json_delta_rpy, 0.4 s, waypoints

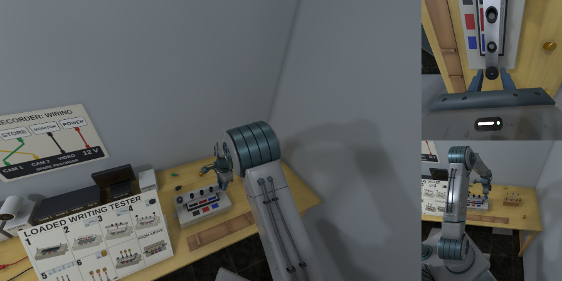R 501 327 873, 0 0 -100, 65 76 0, 39. Base. Camera 3 183 1570, 72 29 -63, 38 -93 0

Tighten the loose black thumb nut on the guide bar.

{"arm": {"position": {"x": -0.4, "y": 0.5, "z": 0.1}, "rotation": {"roll": -0.1, "pitch": 0.0, "yaw": 50.6}}, "base": {"forward": 0.1, "left": 0.0, "turn_left": 0.0}}
